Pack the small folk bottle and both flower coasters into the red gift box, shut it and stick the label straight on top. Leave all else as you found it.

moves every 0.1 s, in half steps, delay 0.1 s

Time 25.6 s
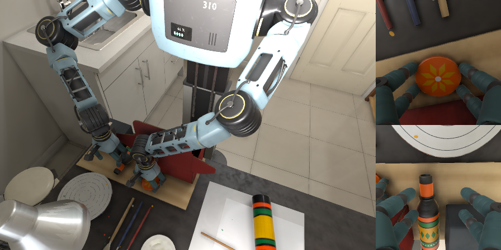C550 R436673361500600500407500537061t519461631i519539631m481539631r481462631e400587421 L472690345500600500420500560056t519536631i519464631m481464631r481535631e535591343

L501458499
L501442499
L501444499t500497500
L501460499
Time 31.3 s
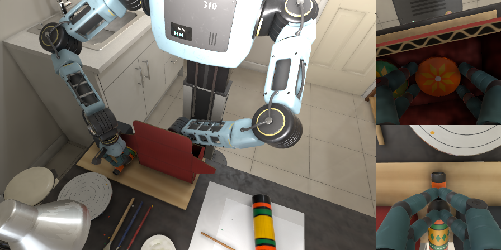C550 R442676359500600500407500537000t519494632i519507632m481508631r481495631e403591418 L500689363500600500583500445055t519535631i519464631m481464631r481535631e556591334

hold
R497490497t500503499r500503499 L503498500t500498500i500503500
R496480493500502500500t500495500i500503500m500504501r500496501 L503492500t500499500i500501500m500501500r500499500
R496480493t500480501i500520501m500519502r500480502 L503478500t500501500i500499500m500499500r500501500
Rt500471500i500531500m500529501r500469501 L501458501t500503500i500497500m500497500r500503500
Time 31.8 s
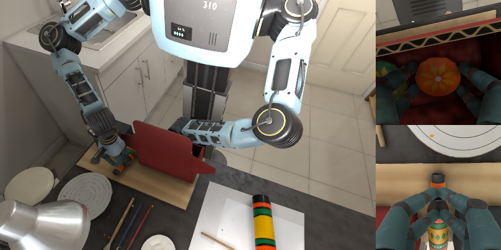C550 R441674359500600500407500537000t519492632i519508632m481509631r481493631e403590418 L500689363500600500583500445056t519536631i519463631m481464631r481536631e556591334

Rt500475499i500529499m500527499r500471499 L501428501m500497500r500503500e507460476
Rt500483498 L501404501m500498500e510446470
L504396501500502500500i500499500
L513400502499504499500t500501500
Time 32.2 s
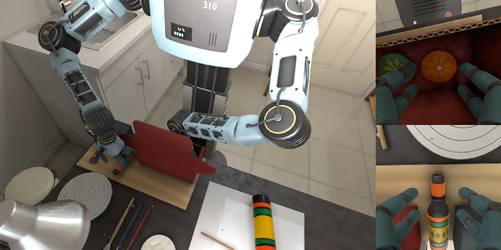C550 R441673358500600500407500538059t519463631i519538632m481537631r481463631e403590418 L500677363499600500583500445061t519538631i519461631m481461631r481538631e558586330

Rt500499500i500501499m500501500 L534412500499510499500
L561424497497516497500
L598442486499522499500
L626458472500528500500
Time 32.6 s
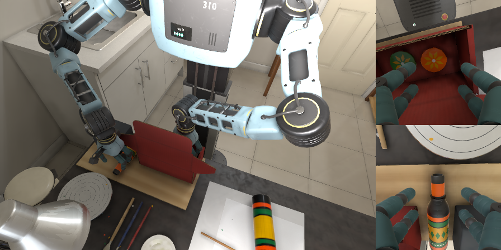C550 R441673358500600500407500538063t519461631i519539631m481539631r481461631e403590418 L508662363500600499579499438061t519539631i519461631m481461631r481538631e566576325

L639470454501536501500
L639476440503546500500e667444522
L624478430504550499500e661460542
L603480425504554496500e642474551
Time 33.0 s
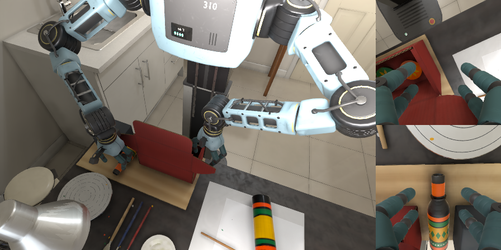C550 R441673358500600500407500538063t519461631i519539631m481539631r481461631e403590418 L527658355498600500566501425061t519539631i519461631m481461631r481538631e585568326

L572484422503556494500e597482542
L545484417500562494500e551482526
L528480408499568496500
L520472403496574496500
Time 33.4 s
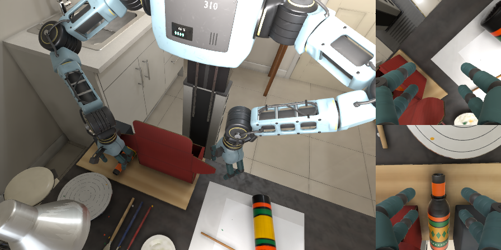C550 R442673358500600500407500538063t519461631i519539631m481539631r481461631e403590418 L539655340501600502534501406061t519539631i519461631m481461631r481538631e605563333

L504466401496576496500
L484462406497574497500
L456460420499564499500
L432458433499554499500
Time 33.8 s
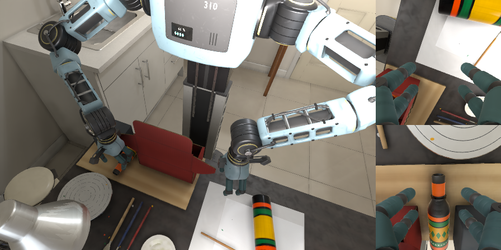C550 R442673358500600500407500538063t519461631i519539631m481539631r481461631e403590418 L538651326503600500499500400062t519539631i519461631m481461631r481538631e605560333

L405454439499550499500
L386448438499550499500
L378446437499552499500e386480463
L381448440499550499500e384482470
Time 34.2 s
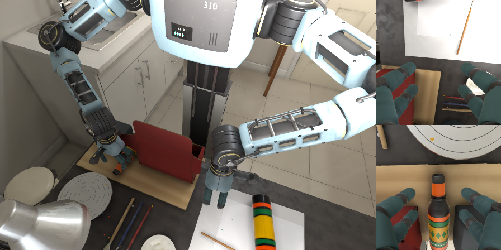C550 R441673358500600500407500538063t519461631i519539631m481539631r481461631e403590418 L524643316504600499470500405062t519539631i519461631m481461631r481538631e593557327

L397456452499540499500
L423466466499530499500
L454478481497518500500
R501498501
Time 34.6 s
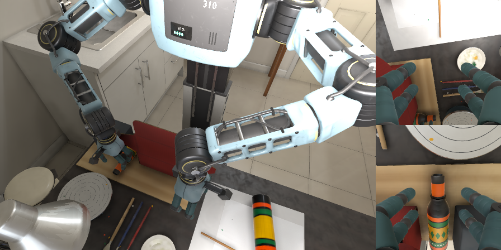C550 R441673358500600500407500538063t519461631i519539631m481539631r481461631e403589418 L507636307505600498449501414062t519539631i519461631m481461631r481538631e575554323

L494496497
hold
hold
hold
hold
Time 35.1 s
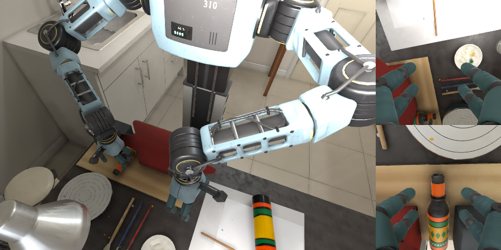C550 R441673358500600500407500538063t519461631i519539631m481539631r481461631e403589418 L506636307504600497448500415062t519539631i519461631m481461631r481538631e574554323

R503516506t500505500i500495500m500495500r500505500
R504534507
R504552510t500505500i500495500m500495500r500505500
R504560507t500505500i500495500m500495500r500505500
R503554506t500505500i500495500m500495500r500505500
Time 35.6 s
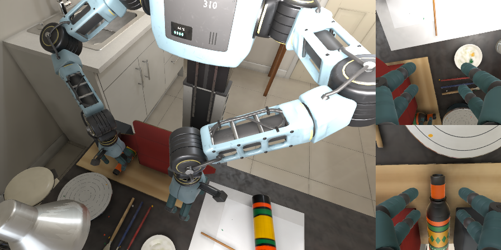C550 R441677359500600500407500538054t519465631i519535631m481535631r481465631e404591418 L506636307504600497448500415062t519539631i519461631m481461631r481538631e574554323

R501542504t500505500i500495500m500495500r500505500
R501524501t500505500i500495500m500495500r500505500
Rt500505500i500495500m500495500r500505500
Rt500505500i500495500m500495500r500505500
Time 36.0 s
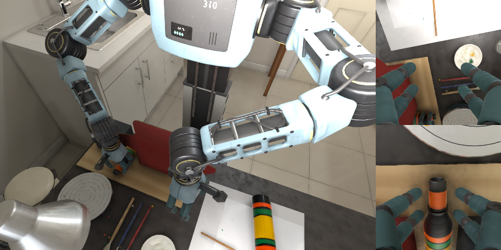C550 R442685359500600500407500538043t519471631i519530631m481530631r481470631e406594417 L506636307504600497448500415062t519539631i519461631m481461631r481538631e574554323

R501500501t500505500i500495500m500495500r500505500
Rt500505500i500496500m500495500r500505500
Rt500505500i500496500m500495500r500505500
Rt500505500i500496500m500499500r500499500
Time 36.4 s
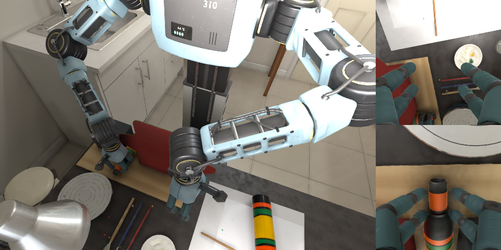C550 R442686359500600500407500538032t519477631i519525631m481525631r481475631e407595417 L506636307504600497448500415062t519539631i519461631m481461631r481538631e574554323

Rt500505500i500496500r500499500 L500498503
Rt500501500i500496501
Rt500499500i500496501
Rt500503499i500498499m500496499r500503499
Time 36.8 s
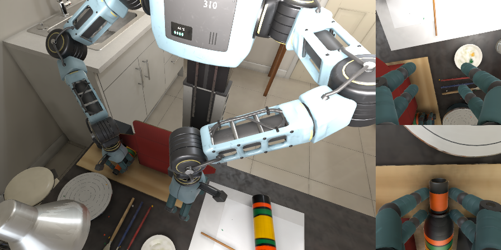C550 R442686359500600500407500538024t519481631i519521631m481525632r481475631e407595417 L506636307504600497448500415062t519539631i519461631m481461631r481538631e574554323

Rm500495499r500504499
hold
R501496501i500498499
R501482501
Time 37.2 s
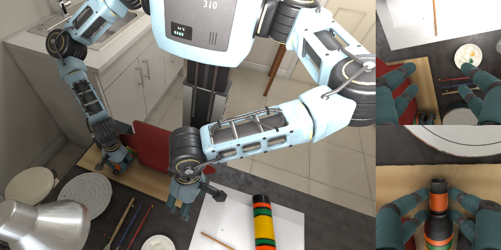C550 R442686359500600500407500538023t519481631i519521631m481524631r481476631e407595417 L506636307504600497448500415062t519539631i519461631m481461631r481538631e574554323

R500466500
R499448499
R500440497
R500452497
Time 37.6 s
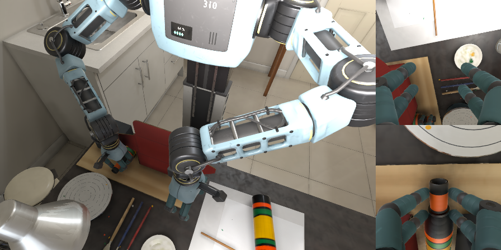C550 R442682359500600500407500538023t519482631i519521631m481523631r481477631e405593418 L506636307504600497448500415062t519539631i519461631m481461631r481538631e574554323

Rt500502500i500498500r500502500
Rm500498500
Rt500504501i500497501m500496501r500503501
Ri500497501r500503501
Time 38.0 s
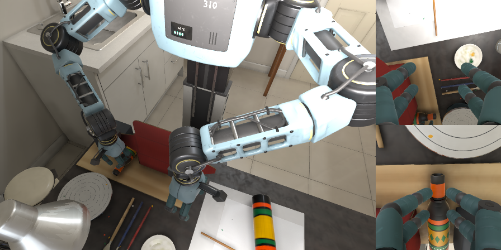C550 R441676359500600500407500538017t519485631i519518630m481520631r481479630e404591418 L506636307504600497448500415062t519539631i519461631m481461631r481538631e574554323

Rt500504500i500496500m500496500r500504500
Rt500506500i500495500m500494500r500505500
Ri500495500m500494500r500505500
Rt500505500i500496500m500495500r500505500
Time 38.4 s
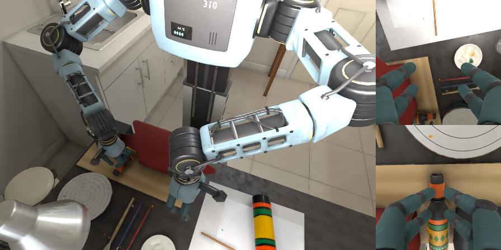C550 R441676359500600500407500538007t519491631i519513631m481514631r481484631e404591418 L506636307504600497448500415062t519539631i519461631m481461631r481538631e574554323

Rt500504500i500495500m500494500r500505500
Rt500497500i500502500m500502500r500501500
Rt500481500i500515500m500515500r500488500
Rt500480500i500516500m500516500r500486500
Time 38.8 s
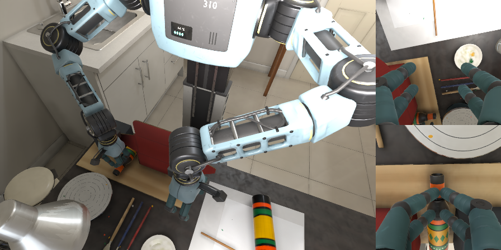C550 R441676359500600500407500538000t519494631i519510631m481510631r481488631e404591418 L506636307504600497448500415062t519539631i519461631m481461631r481538631e574554323

hold
hold
hold
hold
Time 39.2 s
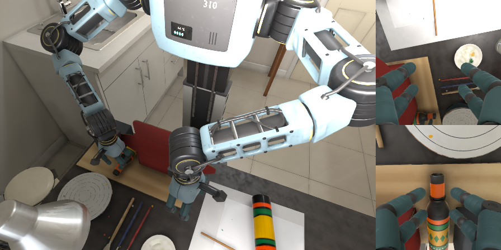C550 R441676359500600500407500538035t519474631i519526631m481525631r481475631e404591418 L506636307504600497448500415062t519539631i519461631m481461631r481538631e574554323

R503510503500498500500
R506524503500496500500e504506490
R506538503
R504546504
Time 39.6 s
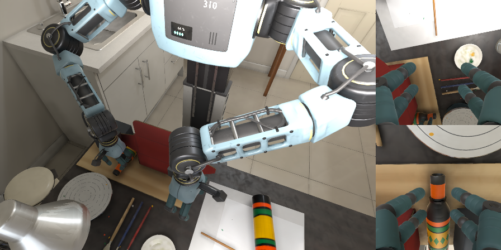C550 R442678359500600500407500537036t519474631i519526631m481526631r481474631e404591418 L506636307504600497448500415062t519539631i519461631m481461631r481538631e574554323

R503544503
R503536503
R501522501
hold
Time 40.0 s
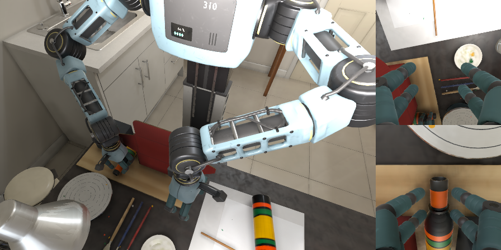C550 R442685359500600500407500536036t519474631i519526631m481526631r481474631e406594416 L506636307504600497448500415062t519539631i519461631m481461631r481538631e574555323

hold
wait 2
Rt500506500i500495500m500494500r500505500
hold
Rt500506500i500495500m500498500r500505500
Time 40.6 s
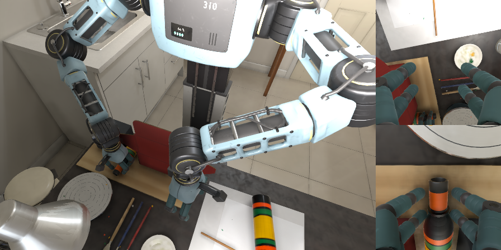C550 R442686359500600500407500536031t519477631i519524631m481524632r481475631e406595417 L506636307504600497448500415062t519539631i519461631m481461631r481538631e574555323

Rt500506500i500495500m500500499r500499500
Rt500506500i500495500m500500499
Rt500501499i500499500m500497499r500502499
Rt500508497i500487496m500484496r500515496
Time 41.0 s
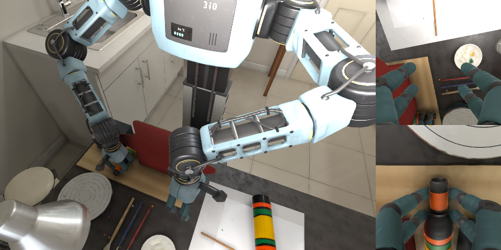C550 R442686359500600500407500536022t519482632i519520631m481525631r481475632e406595417 L506636307504600497448500415062t519539631i519461631m481461631r481538631e574555323

Rt500517492i500473488m500470489r500529489
Rt500525487i500463478m500461479r500538480
Ri500464479m500462480
hold
Rt500523489r500536481
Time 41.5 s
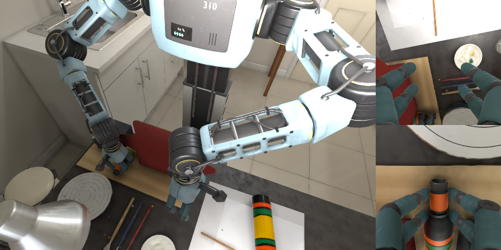C550 R442686359500600500407500536018t518484630i519519631m481522631r481479631e406595417 L506636307504600497448500415062t519539631i519461631m481461631r481538631e574555323

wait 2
R501494501
R501478501
R500460500
R499444499
R499440499
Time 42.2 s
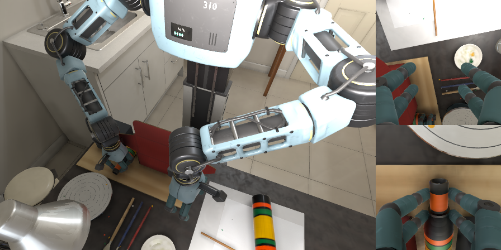C550 R442682359500600500407500536018t518484630i519518631m481522631r481479631e405593417 L506636307504600497448500415062t519539631i519461631m481461631r481538631e574555323

R500456497
hold
hold
R501496501
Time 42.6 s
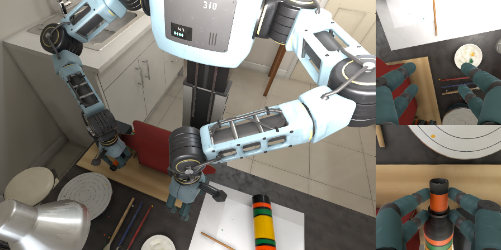C550 R442676358500600500407500536018t518484630i519518631m481522631r481479631e404591418 L506636307504600497448500415062t519539631i519461631m481461631r481538631e574555323

hold
R501496501 Lt500497500i500503500m500503500r500496500
R497482503 Lt500488500i500512500m500512500r500488500
R490464504500496500500
R473442510503486500500 Lt500489500i500512500m500512500r500489500
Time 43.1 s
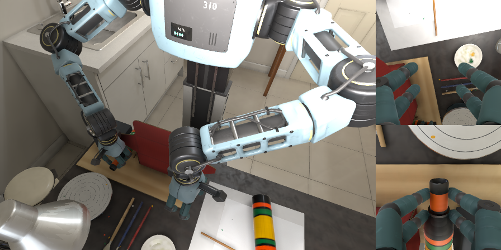C550 R441674358500600500407500536018t518484630i519518631m481522631r481479631e403590419 L506636307504600497448500415045t519530631i519469632m481469631r481530631e574555323

R456428515503472500500e469452522 Lt500497499i500505499m500504499r500495499
R437418525504460499500e463440536 Lt500497500i500503500m500503500r500497500
R425416534504452499500e461434552 Lt500497499i500504499m500504499r500496499
R424428546501452499500e465438565 Lt500498500i500502500m500502500r500499500
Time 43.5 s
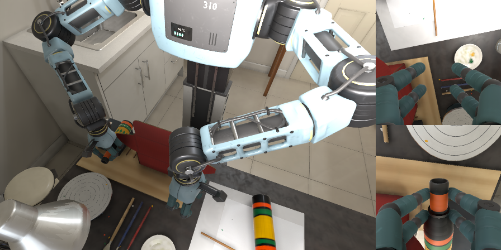C550 R434664361500600500402500522018t518484630i519518631m481522631r481478631e399584422 L506636307504600497448500415035t519525631i519474631m481474631r481525631e574555323

R436446557500456500500 Lt500498499i500504499m500504499r500497499
R465474570499456499500 Lt500500501i500500501m500500501r500500501
R497498581500454500500 Li500499500
R534514590500446500500 Lt500501500i500499500m500499500
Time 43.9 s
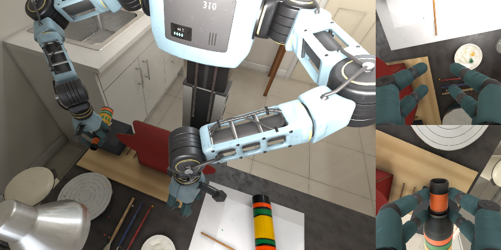C550 R425656370500600500400500496018t518484630i519518631m481522631r481479631e394575434 L505636307505600497448500415031t519524631i519477631m481477631r481523631e574555323

R560518593501438501500
R574520587501438501500t500522490i500464478
R575522577501444501500
R583524553500456503500
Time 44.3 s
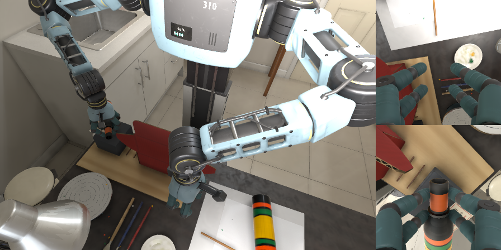C550 R435660385500600499408499461018t518484630i519518631m481522631r481478631e394574442 L506636307504600497448500415032t519524631i519476631m481476631r481524632e574555323

R596522527497464506500
R613514499496466510500e521566424
R626502478494464511500e534576400 L503500500
R631488462490462513500e547576385
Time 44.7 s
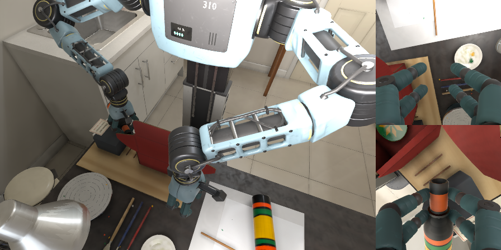C550 R451663387496600497418495443018t518484630i519518631m481522631r481478631e396583433 L505636307505600497448500415032t519524631i519476631m481476631r481524632e574555323

R631478454489462511500e560572381
R631472451487464510500e571566381
R631472448487468510500e582560381
R631474448487468510500e595552385
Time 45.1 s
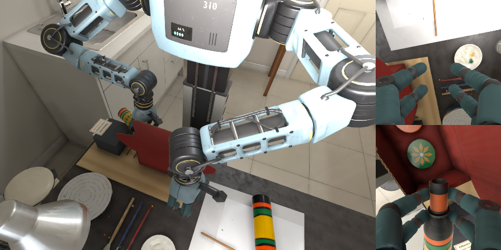C550 R469660380492599490431487429018t518484630i519518631m481522631r481478631e403591419 L506636307505600497448500415032t519524631i519476631m481476631r481524632e574555323

R629478447487466510500e605542390
R628486442487462510500e609530400
R624496438487460510500e609520408
R608510439487462510500e600510425
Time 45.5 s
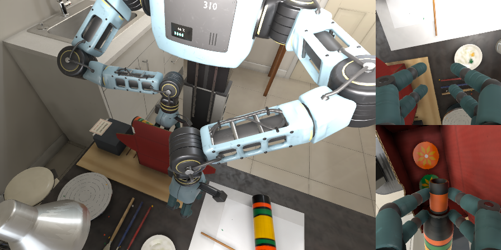C550 R489657371489598481446478419018t518484630i519518631m481522631r481478631e419599401 L506636307505600497448500415032t519524631i519476631m481476631r481524632e574555323

R590524443486466508500
R560542456489474505500
R532558469
R509572483
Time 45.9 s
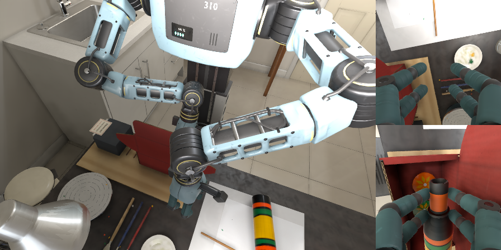C550 R503661361488595473463470412018t518484630i519518631m481522631r481478631e434601391 L506636307504600497448500415032t519524631i519476631m481476631r481524632e574555323

R497582491
R497584497e514518512
R497582500e515516510
R497568503
